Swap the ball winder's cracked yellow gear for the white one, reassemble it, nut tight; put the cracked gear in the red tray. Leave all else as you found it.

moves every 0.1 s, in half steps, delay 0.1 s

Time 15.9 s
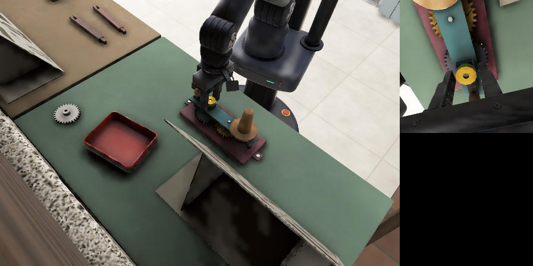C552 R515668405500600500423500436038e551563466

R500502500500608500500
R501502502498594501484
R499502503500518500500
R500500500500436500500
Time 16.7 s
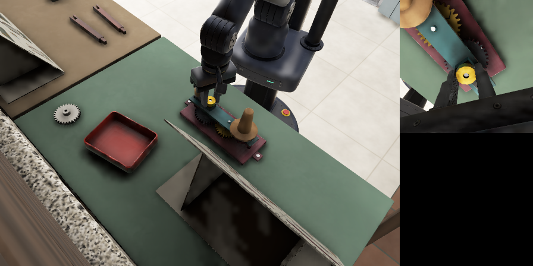C552 R515668405500600500414500449027e551563466

R500502500500390500500
R500502500500390500500
R501502502499390498500
R501502502499390498500
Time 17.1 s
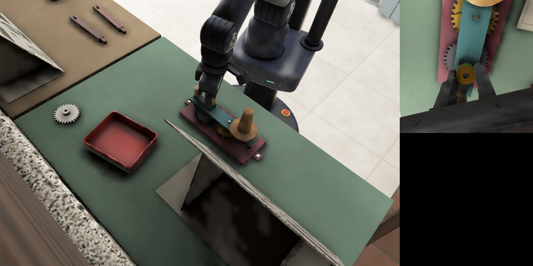C552 R515668405500600500479500402027e551563466

R501502502502392499500
R501502502502392499500
R501502502501390497500
R501502502501390497500
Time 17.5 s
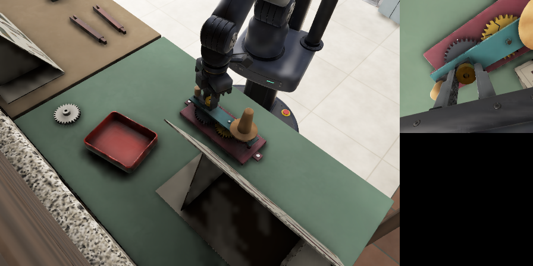C552 R515668405500600500557500418027e551563466

R499502503500392500500
R499502503500392500500
R499502503502390499500
R499502503502392499500
